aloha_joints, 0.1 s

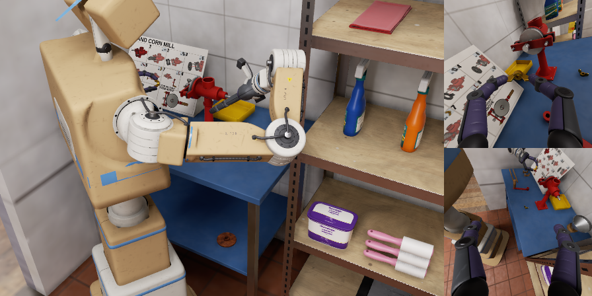R joints 78 26 -48 98 -84 21 148, 355 -28 416, -18 76 -63, 96 28 7, 126, tips 0 -74 146, 0 74 147. L joints -28 49 41 59 -61 45 81, 313 591 202, 91 -35 -21, -40 -85 -34, 35, tips 0 26 146, 0 -26 146. Torso joints 622. Base. Camera -214 -1123 1104, 36 74 -57, 89 -45 -2
[-0.497, 0.863, 0.715, 1.031, -1.061, 0.792, 1.420, 0.28, 0.000, 0.026, 0.146, 0.000, -0.026, 0.146, 1.366, 0.453, -0.834, 1.705, -1.463, 0.370, 2.575, 1.00, 0.000, -0.074, 0.146, 0.000, 0.074, 0.147, 0.622, 0.000, 0.000, 0.000]

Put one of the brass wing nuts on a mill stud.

[-0.498, 0.866, 0.712, 1.025, -1.061, 0.799, 1.417, 0.16, 0.000, 0.014, 0.142, 0.000, -0.007, 0.140, 1.366, 0.451, -0.833, 1.710, -1.463, 0.368, 2.581, 1.00, 0.000, -0.074, 0.146, 0.000, 0.074, 0.147, 0.622, -0.004, 0.004, -0.012]
